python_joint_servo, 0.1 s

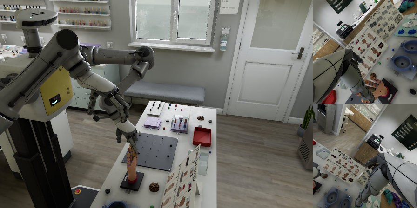R joints 70 75 -25 117 -99 102 -128, 515 -260 572, 0 0 -100, 100 0 0, 104, tips 9 -10 133, 25 112 135, 7 113 135, -11 113 131. L joints 89 31 -104 129 34 -76 111, 493 -69 267, 1 3 -100, -93 36 0, 73, tips 9 10 133, 16 -113 134, 6 -47 80, -11 -43 71. Torso joints 880. Base. Camera 811 -812 951, -20 85 -49, 97 24 1
right.servo_j([1.230, 1.310, -0.442, 2.036, -1.736, 1.781, -2.229])
right.gripper.move(0.104)
right.move_thumb(0.009, -0.010, 0.133)
right.move_index(0.025, 0.112, 0.135)
right.move_middle(0.007, 0.113, 0.135)
right.move_ring(-0.011, 0.113, 0.131)
left.servo_j([1.558, 0.536, -1.808, 2.255, 0.597, -1.324, 1.931])
left.gripper.move(0.073)
left.move_thumb(0.009, 0.010, 0.133)
left.move_index(0.016, -0.113, 0.134)
left.move_middle(0.006, -0.047, 0.080)
left.move_ring(-0.011, -0.043, 0.071)
torso.move(0.880)
base.move(0.000, 0.000, 0.000)

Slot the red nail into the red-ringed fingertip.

right.servo_j([1.231, 1.309, -0.443, 2.036, -1.737, 1.782, -2.228])
left.servo_j([1.579, 0.577, -1.787, 2.262, 0.634, -1.305, 1.902])
left.gripper.move(0.063)
left.move_thumb(0.011, 0.001, 0.134)
left.move_index(0.016, -0.106, 0.135)
left.move_middle(0.007, -0.047, 0.080)
left.move_ring(-0.011, -0.044, 0.071)
